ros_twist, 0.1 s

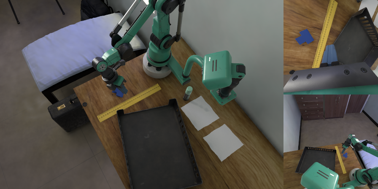R 226 90 119, -29 30 -91, -46 79 41, 0. Camera 371 471 938, -22 -37 -91, -86 51 0

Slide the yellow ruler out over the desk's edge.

twist: {linear: {x: -0.047, y: 0.020, z: -0.217}, angular: {x: 0.62, y: 0.08, z: 0.58}}
gripper: {position: 0.000}
